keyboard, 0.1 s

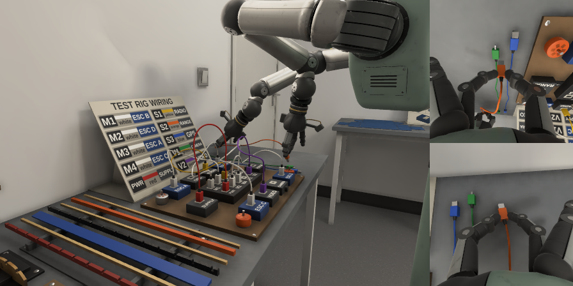R 20 274 1220, -56 73 40, 52 -7 85, 10, tips 0 -10 143, 23 102 129, 0 18 147, -23 104 128. L 266 246 983, -13 98 16, -56 6 -83, 10, tips 0 15 146, 23 -102 130, 0 -13 144, -23 -103 129. Base. Camera 317, 0 21 98, 100 0 0

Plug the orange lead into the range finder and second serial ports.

R> d9 r8 w5 k2 e1 l4 x10 L> d5 r12 w4 i1 e3 j3 x10
